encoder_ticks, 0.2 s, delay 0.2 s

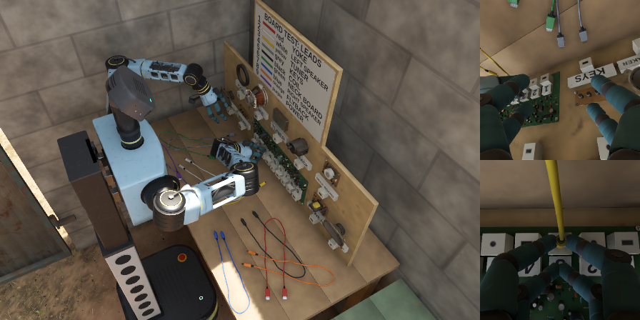R joints 79 -4 -115 80 23 -75 20, 554 84 79, 83 1 -56, -1 100 0, 5, tips 19 -9 130, 19 12 131, -19 4 130, -19 -5 130. L joints 70 82 -70 124 82 -64 -77, 471 275 197, 41 -24 -88, 50 87 0, 65, tips 19 41 131, 19 -40 131, -19 -41 131, -19 41 131. Torso joints 707. Base. Camera -48 -882 1318, 31 59 -75, 88 -47 0
2951,2003,743,2960,2313,1200,2281,5,19,-9,130,19,12,131,-19,4,130,-19,-5,130,2845,2982,1252,3456,2982,1318,1166,65,19,41,131,19,-40,131,-19,-41,131,-19,41,131,707,0,0,2048

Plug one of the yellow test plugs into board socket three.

2949,2004,741,2976,2301,1181,2293,0,18,16,114,19,-28,101,-19,-32,100,-19,30,101,2845,2984,1252,3458,2981,1318,1167,66,19,41,131,19,-41,131,-19,-41,131,-19,41,131,708,0,0,2048
